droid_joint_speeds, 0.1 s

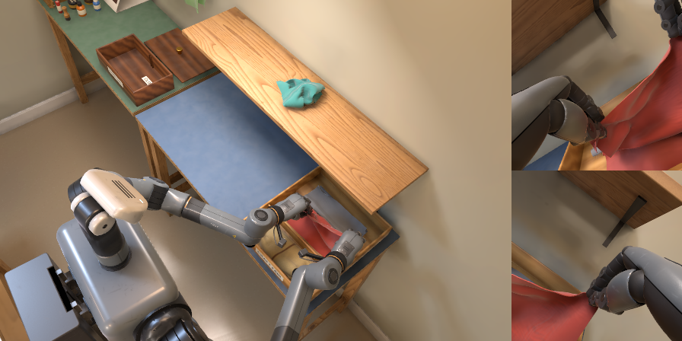R joints 17 33 -32 95 -8 -28 50, 688 -156 1002, 55 16 -82, 80 16 58, 0, tips 15 44 123, 24 50 124, 6 51 127, -13 47 121. L joints 29 22 -57 83 -36 -56 91, 655 19 950, 55 -3 -83, -83 -8 -55, 0, tips 16 -39 125, 24 -55 126, 6 -53 127, -13 -48 121. Torso joints 758. Base. Camera 42 -456 2259, 36 44 -82, 82 -57 5

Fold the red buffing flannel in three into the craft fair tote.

[0.10, 0.30, -0.22, 0.19, 0.48, -0.34, -0.11, 1.00, 0.000, 0.000, 0.000, 0.000, 0.000, 0.000, 0.000, 0.000, 0.000, 0.000, 0.000, 0.000, -0.04, 0.00, 0.03, 0.18, 0.46, -0.14, -0.38, 1.00, 0.000, 0.000, 0.000, 0.000, 0.000, 0.000, 0.000, 0.000, 0.000, 0.000, 0.000, 0.000, 0.001, 0.000, 0.000, 0.00]
